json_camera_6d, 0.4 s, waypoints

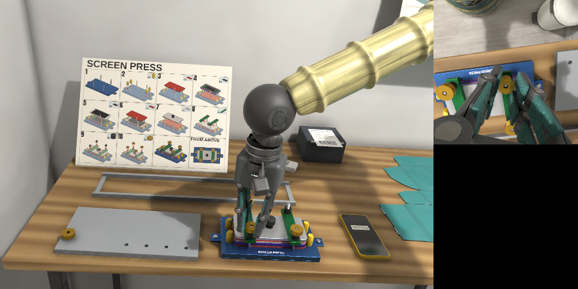R 70 148 703, -7 89 45, -91 -24 33, 21. Base. Camera 533, 7 -89 -46
{"arm": {"position": [0.070, 0.148, 0.703], "rotation": [-0.400, 0.390, -0.830, -0.914, -0.242, 0.326], "gripper": 0.021}, "base": [0.000, 0.000, 0.000]}

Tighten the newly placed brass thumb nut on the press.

{"arm": {"position": [0.071, 0.148, 0.703], "rotation": [-0.952, 0.078, -0.296, -0.299, -0.456, 0.838], "gripper": 0.012}, "base": [0.000, 0.000, 0.001]}
